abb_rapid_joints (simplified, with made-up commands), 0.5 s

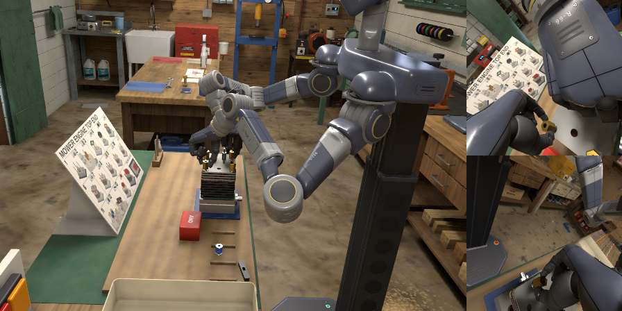R joints 28 67 -66 88 100 -97 -64, 402 -44 195, 0 0 -100, -56 83 0, 7, tips 15 31 124, 15 63 126, 6 43 74, -9 40 65, -22 38 59. L joints 31 61 -67 105 49 -84 24, 485 40 196, 0 0 -100, -81 58 0, 8, tips 15 -31 124, 16 -64 125, 6 -43 73, -10 -40 65, -22 -39 58. Torso joints 643. Base. Camera 456 1159 722, -4 -91 -41, -100 2 6
T_ROB_R: MoveAbsJ [28.1,67.0,-66.3,88.3,99.8,-97.4,-64.4], v10, fine, tool0;
T_ROB_R: g_MoveTo 7.4;
T_ROB_R: Set_thumb [14.6,30.8,124.1];
T_ROB_R: Set_index [15.1,63.4,125.6];
T_ROB_R: Set_middle [6.3,43.0,73.8];
T_ROB_R: Set_ring [-9.4,39.8,65.0];
T_ROB_R: Set_little [-21.6,38.5,59.1];
T_ROB_L: MoveAbsJ [31.0,60.7,-67.1,105.5,48.8,-83.6,23.7], v10, fine, tool0;
T_ROB_L: g_MoveTo 8.1;
T_ROB_L: Set_thumb [14.9,-30.6,123.9];
T_ROB_L: Set_index [15.6,-64.0,125.3];
T_ROB_L: Set_middle [6.1,-43.3,73.1];
T_ROB_L: Set_ring [-9.5,-40.2,64.8];
T_ROB_L: Set_little [-21.5,-38.9,58.4];
Set_torso [642.8];
Set_base [0.0,0.0,0.0];

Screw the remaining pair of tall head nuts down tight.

T_ROB_R: MoveAbsJ [31.6,65.7,-66.8,93.2,97.1,-92.8,-55.2], v40, fine, tool0;
T_ROB_R: g_MoveTo 0.0;
T_ROB_R: Set_thumb [15.7,42.7,120.5];
T_ROB_R: Set_index [17.1,50.9,121.5];
T_ROB_R: Set_middle [6.3,43.4,70.2];
T_ROB_R: Set_ring [-9.8,40.4,61.8];
T_ROB_R: Set_little [-20.3,39.6,55.7];
T_ROB_L: MoveAbsJ [32.6,61.7,-66.8,103.2,56.6,-80.4,11.9], v20, fine, tool0;
T_ROB_L: g_MoveTo 0.0;
T_ROB_L: Set_thumb [16.9,-48.9,117.7];
T_ROB_L: Set_index [17.9,-45.4,119.0];
T_ROB_L: Set_middle [6.0,-43.5,71.2];
T_ROB_L: Set_ring [-9.6,-40.3,63.1];
T_ROB_L: Set_little [-20.5,-39.0,57.1];
Set_base [0.0,0.1,0.0];
